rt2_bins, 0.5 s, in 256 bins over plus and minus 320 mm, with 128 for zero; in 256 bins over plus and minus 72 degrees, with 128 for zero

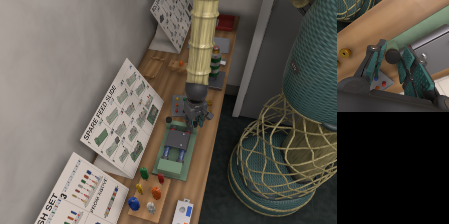R 564 30 88, 0 0 -100, 93 36 1, 34. Base. Camera 694 617 1021, -2 -58 -82, -99 11 -5

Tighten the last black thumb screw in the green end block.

0 128 128 128 127 128 233 176 128 128 128
